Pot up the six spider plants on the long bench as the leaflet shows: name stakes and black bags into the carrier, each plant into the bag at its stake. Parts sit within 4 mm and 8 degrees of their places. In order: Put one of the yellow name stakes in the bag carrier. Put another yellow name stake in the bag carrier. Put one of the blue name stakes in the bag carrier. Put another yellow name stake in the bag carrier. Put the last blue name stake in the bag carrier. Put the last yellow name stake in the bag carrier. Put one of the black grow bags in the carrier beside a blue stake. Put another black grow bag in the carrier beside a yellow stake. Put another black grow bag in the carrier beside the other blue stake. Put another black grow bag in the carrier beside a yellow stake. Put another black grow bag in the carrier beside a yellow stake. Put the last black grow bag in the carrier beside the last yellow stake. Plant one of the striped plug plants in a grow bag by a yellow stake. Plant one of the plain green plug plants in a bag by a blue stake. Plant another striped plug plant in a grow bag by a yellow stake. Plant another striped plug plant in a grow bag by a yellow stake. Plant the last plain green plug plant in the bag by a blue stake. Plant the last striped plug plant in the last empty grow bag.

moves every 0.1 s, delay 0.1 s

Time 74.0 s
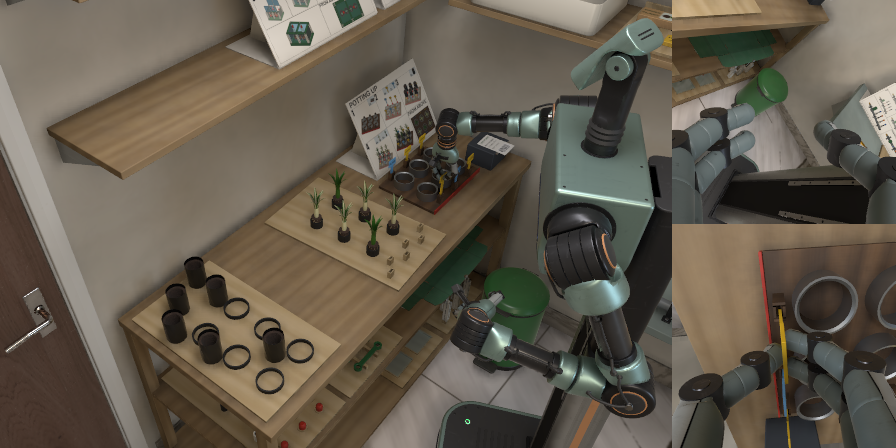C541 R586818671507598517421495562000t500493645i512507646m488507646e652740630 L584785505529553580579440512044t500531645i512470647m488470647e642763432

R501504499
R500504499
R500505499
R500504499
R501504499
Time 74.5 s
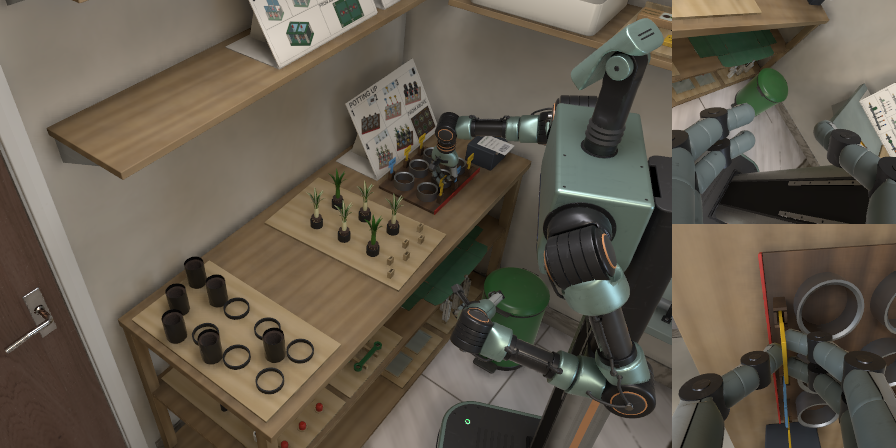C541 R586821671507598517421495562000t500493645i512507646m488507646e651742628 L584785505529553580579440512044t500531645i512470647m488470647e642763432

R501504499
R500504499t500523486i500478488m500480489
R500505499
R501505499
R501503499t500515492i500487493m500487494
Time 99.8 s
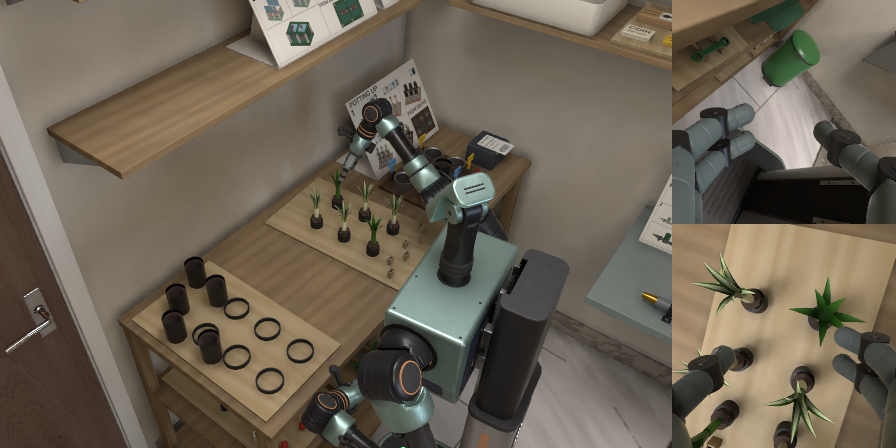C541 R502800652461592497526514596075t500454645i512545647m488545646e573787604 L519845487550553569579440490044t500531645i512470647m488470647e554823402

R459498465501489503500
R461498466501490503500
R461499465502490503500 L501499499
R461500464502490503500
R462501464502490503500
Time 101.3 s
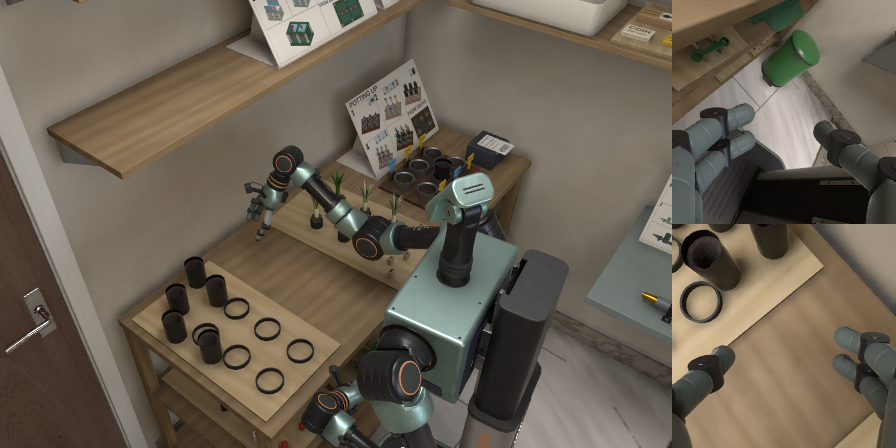C541 R437806591457589483471504596075t500454645i512545647m488545646e524792568 L519845487550553569579440489044t500531645i512470647m488470647e555823402

R470509460502493502500
R470511459502493501500
R471512459501493501500
R473513458501494502500
R477511462501494502500
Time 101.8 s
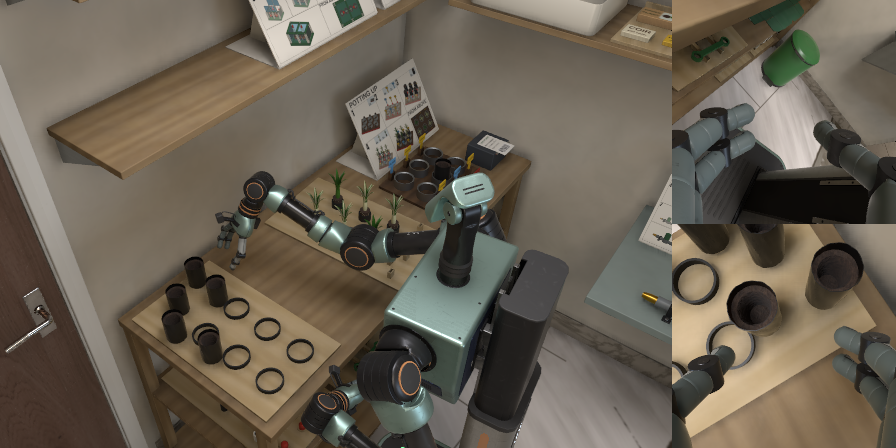C541 R420812569458588479458501591075t500454645i512545647m488545646e515787554 L519845487550553569579440489044t500531645i512470647m488470647e555823402

R484509471500495501500
R490506481500497501500
R496503491
hold
R501499500
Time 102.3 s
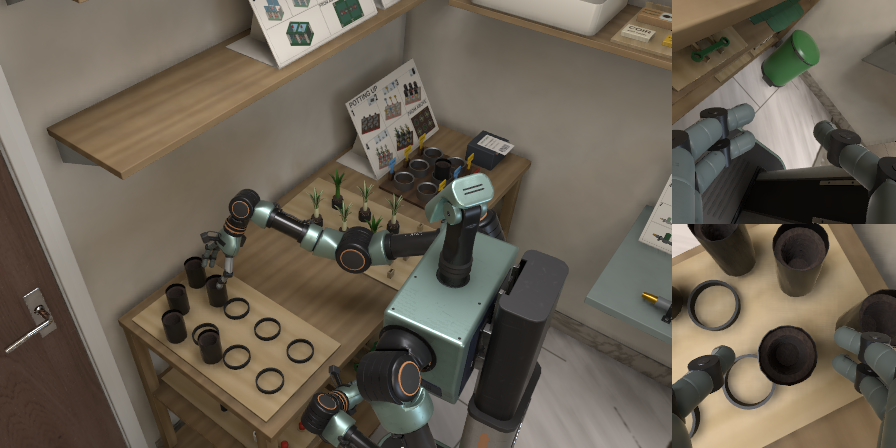C541 R413816557458588478453500588075t500454645i512545647m488545646e512783547 L519845487550553569579440489044t500531645i512470647m488470647e555823402

R501499500
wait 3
R502499501
R502499502
R502499501
hold
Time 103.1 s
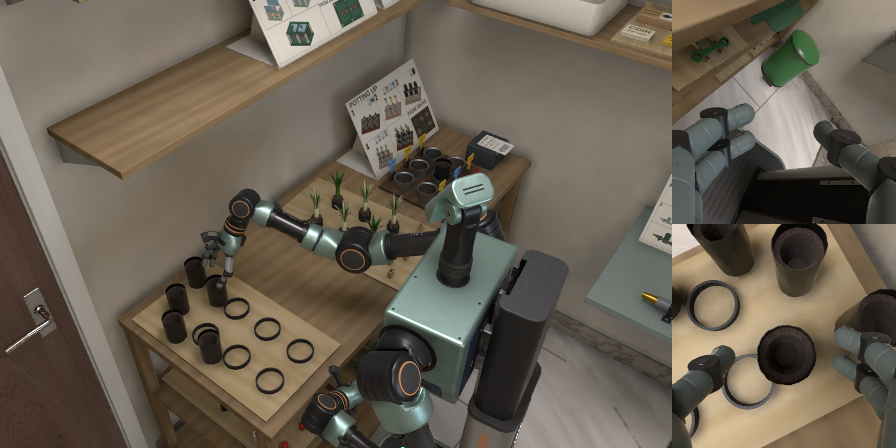C541 R413816558458588477453500588075t500454645i512545647m488545646e512783548 L519845487550553569579440489044t500531645i512470647m488470647e555823402

hold
R502506500t500504500i500496500m500496500
R502514500t500505500i500497500
R502518500t500503500i500497500
R501518500t500505500i500496500m500496500
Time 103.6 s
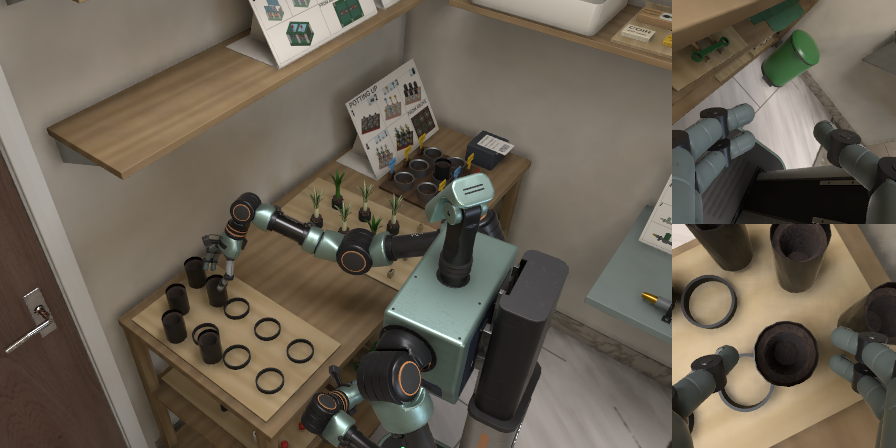C541 R413821558458588477453500588068t500457645i512543647m488542646e512785547 L519845487550553569579440489044t500531645i512470647m488470647e555823402

R501516500t500503500
R501514500t500505500i500495500m500495500
R501508500t500505500i500495500m500495500
Rt500505500i500495500m500495500
Rt500505500i500495500m500495500
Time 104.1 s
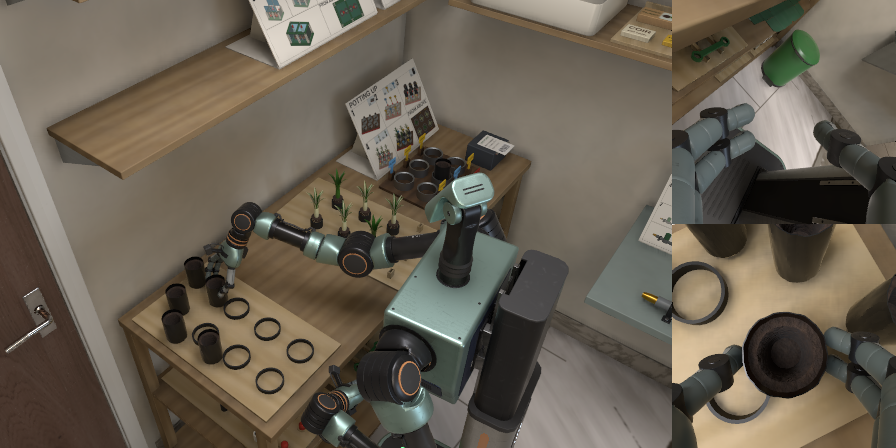C541 R413828558458588477453500588056t500463645i512537647m488537646e513787547 L519845487550553569579440489044t500531645i512470647m488470647e555823402

Rt500505500i500495500m500495500
Rt500501500i500499500m500499500
Rt500507499i500495499m500495499
Rt500514497i500490498m500490498
Rt500517496i500487498m500487498
Ri500487498
Rt500517496i500486498m500486498
R502498500499500501500
hold
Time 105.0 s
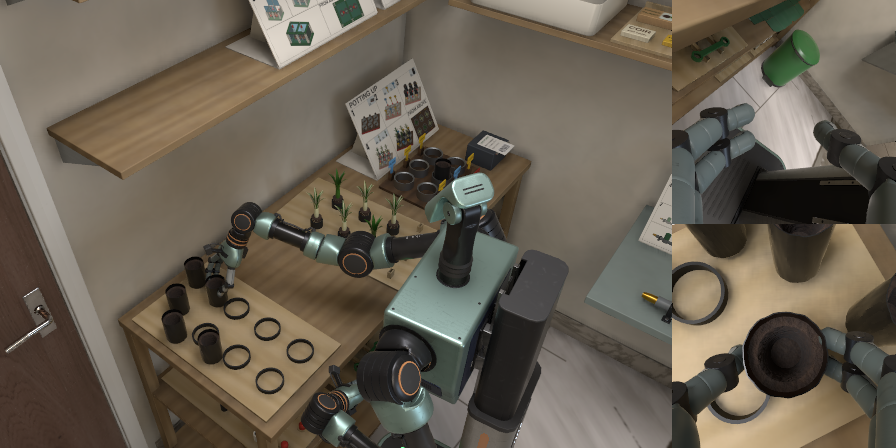C541 R413828558458588477453500588050t500467645i512534647m488533647e513787547 L519845487550553569579440489044t500531645i512470647m488470647e555823402

R501498500500500500500
hold
hold
hold
R501489500
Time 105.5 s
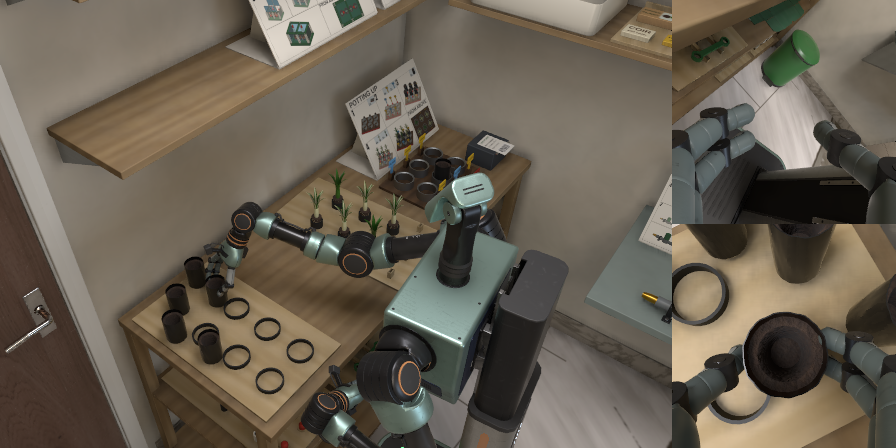C541 R413828558458588477453500588050t500467645i512534647m488533647e513787547 L519845487550553569579440489044t500531645i512470647m488470647e555823402

R502479500
R505472504500501500500
R509471510500502500500
R515469520500505500500
R521470528500507500500
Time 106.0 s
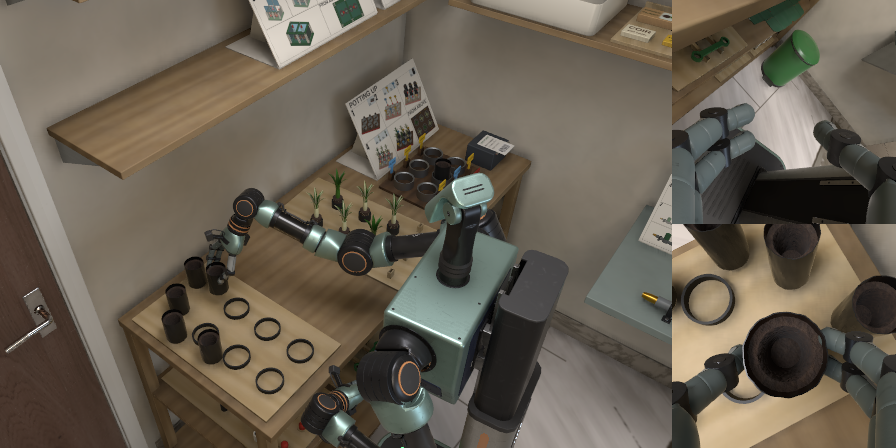C541 R416816561457587478455500589050t500467645i512534647m488533647e513786548 L519845487550553569579440489044t500531645i512470647m488470647e555823402

R526473535499508500500
R530475540499509500500
R531479540500510500500
R532481541500511500500
R532482542499512500500
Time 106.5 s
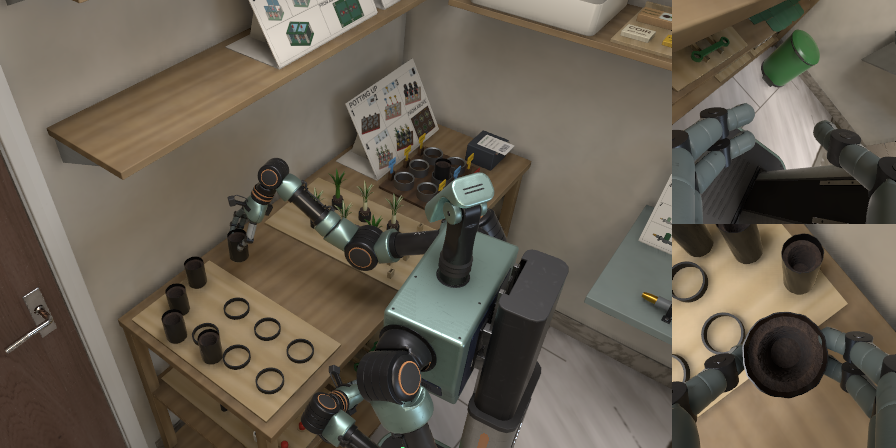C541 R430803581453587486471501596050t500467645i512534647m488533647e518791557 L519845487550553569579440489044t500531645i512470647m488470647e554823402

R533484542499512499500
R532486540500512499500
R533486541500512500500
R534487540500512500500
R535488540500514500500
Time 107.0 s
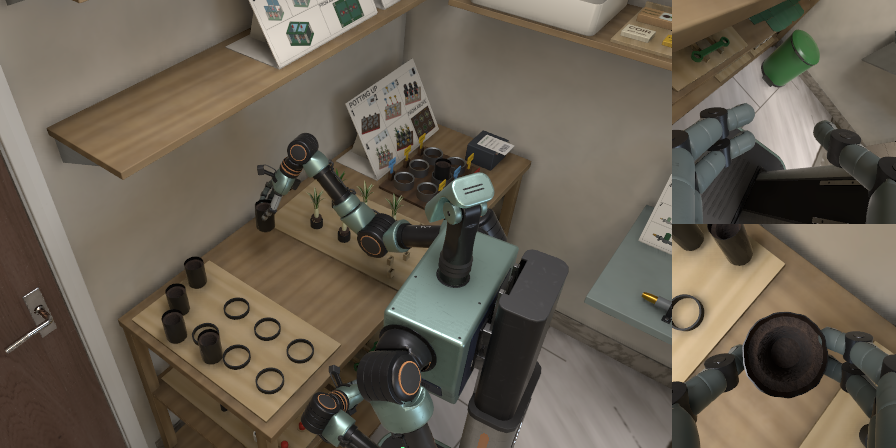C541 R448795605451587496494502600050t500467645i512534647m488533647e528794572 L519845487550553569579440489044t500531645i512470647m488470647e554823402

R535489540500515500500
R536489540500514499500
R536490540500514499500
R536492538500515500500
R537493538500515500500
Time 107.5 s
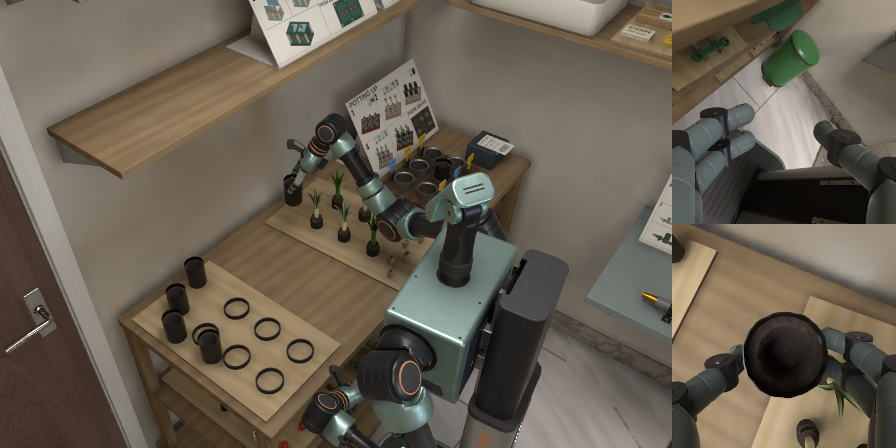C541 R468790627452587509522502598050t500467645i512534647m488533647e541793587 L519845487550553569579440489044t500531645i512470647m488470647e554823402

R538493539500515499500
R539495538500515499500
R539496537500515500500
R538497536501515500500
R539498536501515499500
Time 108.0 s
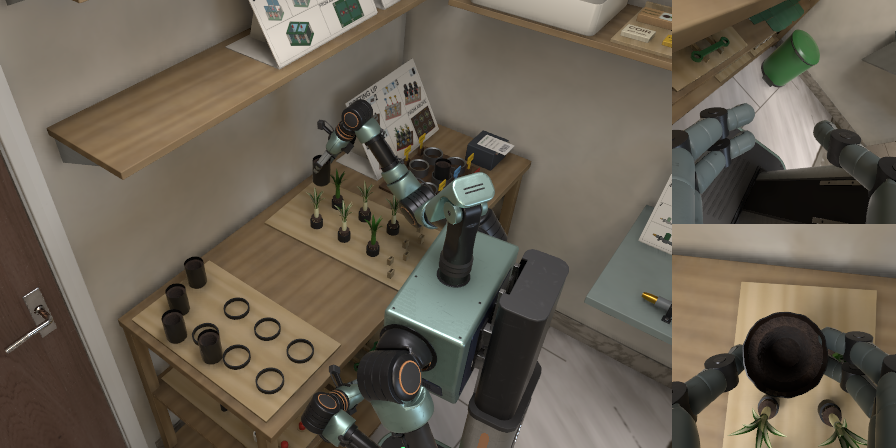C541 R489788649457588522549502587050t500467645i512534647m488533647e558790599 L519845487550553569579440489044t500531645i512470647m488470647e554823402

R539499535501514499500
R540500534501513500500
R541502535501514500500
R540503534500514500500
R540504533500513500500
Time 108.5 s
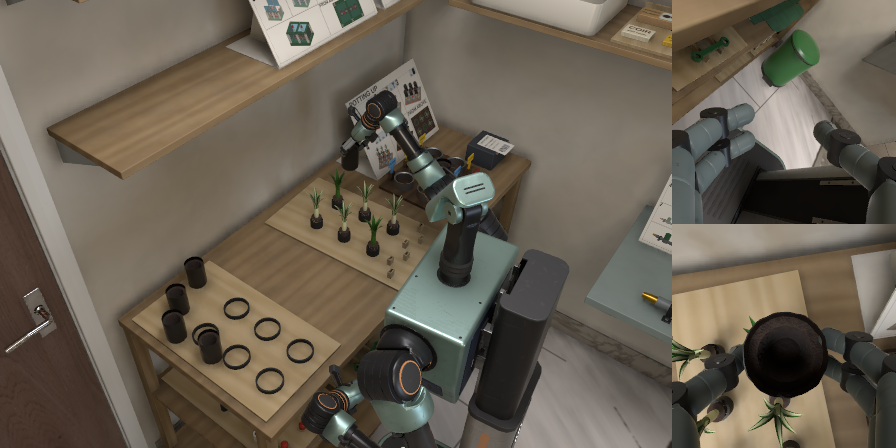C541 R511789670466588533571501571050t500467645i512534647m488533647e576785605 L519845487550553569579440490044t500531645i512470647m488470647e554823402

R540506532501513499500
R541508531501513499500
R542510531501512500500
R541513530501512500500
R542515529501512500500
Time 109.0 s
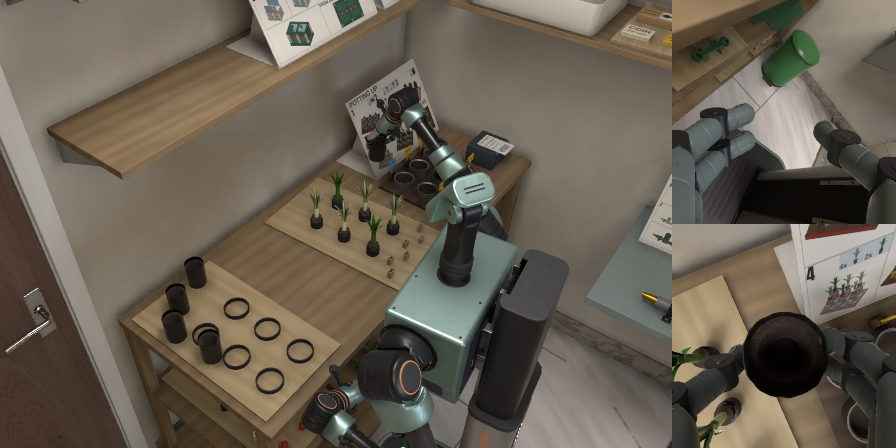C541 R534794688475588541585500552050t500467645i512534647m488533647e590780608 L519845487550553569579440490044t500531645i512470647m488470647e554823402

R541517527501511500500
R541519527501511500500
R541521526501511499500
R541523524501511499500
R539524522501510500500
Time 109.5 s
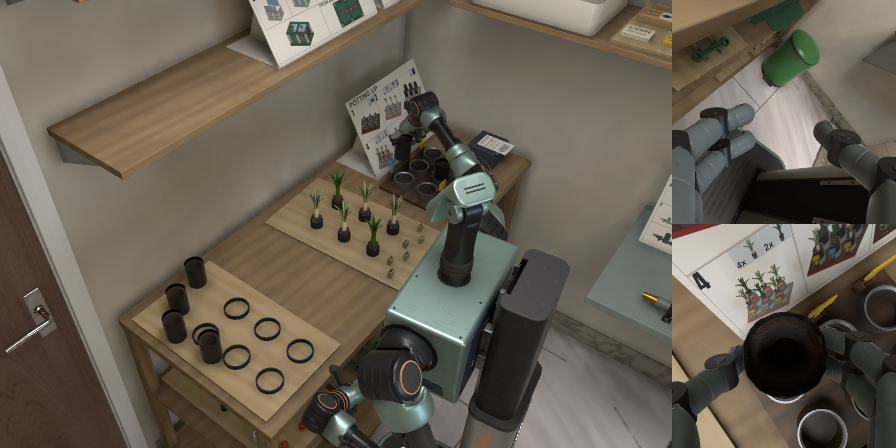C541 R557806704484588546595500533050t500467645i512534647m488533647e598777608 L519845487550553569579440490044t500531645i512470647m488470647e554823402

R534523519501508500500
R527518513501506500500
R518512508500504500500
R509505503500503499500
hold
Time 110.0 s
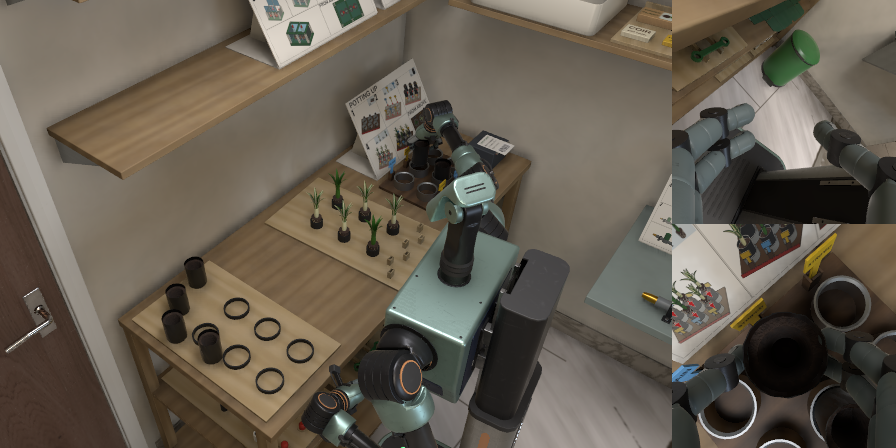C541 R572817713490588547598500521050t500467645i512534647m488533647e598776608 L519845487550553569579440490044t500531645i512470647m488470647e554823402

R500498498501500500500
hold
hold
R500497499
hold
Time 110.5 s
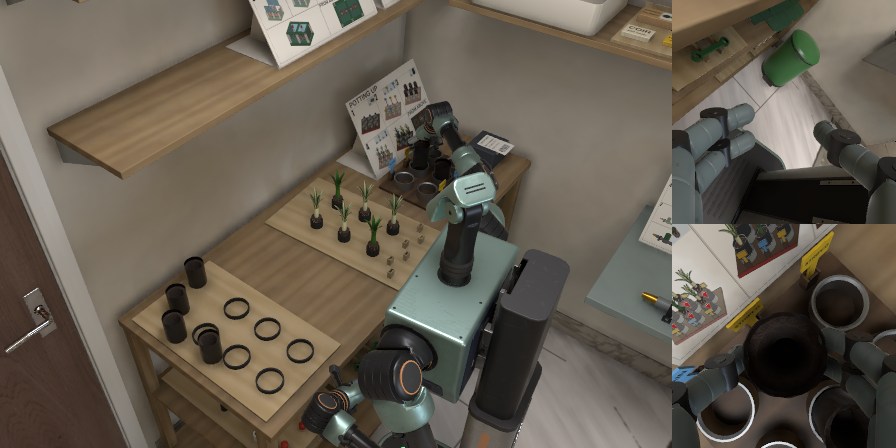C541 R572817712490587548598500520050t500467645i512534647m488533647e598776608 L519845487550553569579440490044t500531645i512470647m488470647e554823402

R499501498
R499507497499500499500
R498512498
R499514499
R500514498
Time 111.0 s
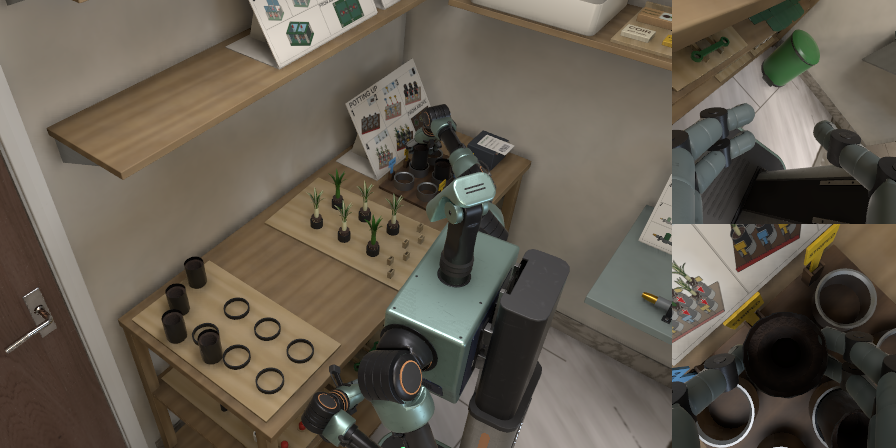C541 R571821712491588547598499521050t500467645i512534647m488533647e596777608 L519845487550553569579440490044t500531645i512470647m488470647e554823402

R501514498
R501509499t500509499i500493499m500493499
Rt500499500i500500501m500499500
R500499498t500499500i500502500m500502500
Rt500498500i500503500m500503500
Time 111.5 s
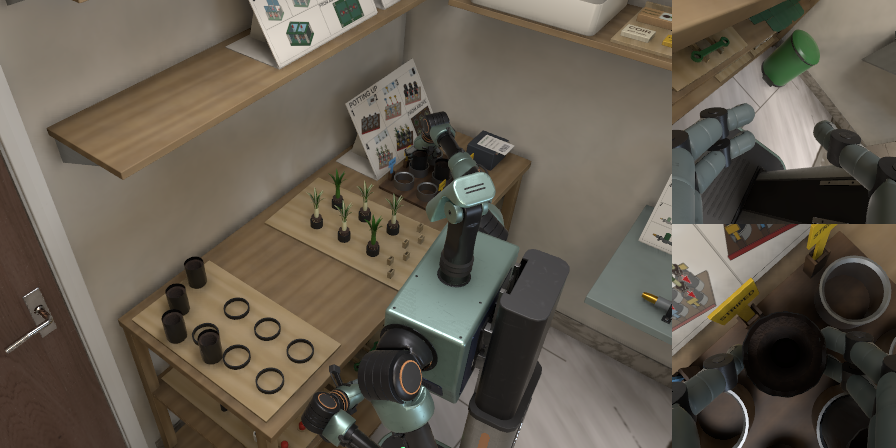C541 R571827712491588547598499521052t500465646i512535647m488534647e595779608 L519845487550553569579440490044t500531645i512470647m488470647e554823402

Rt500497500i500504500m500504500
Rt500493500i500506500m500506500
hold
Rt500497500i500503499
Rt500499500
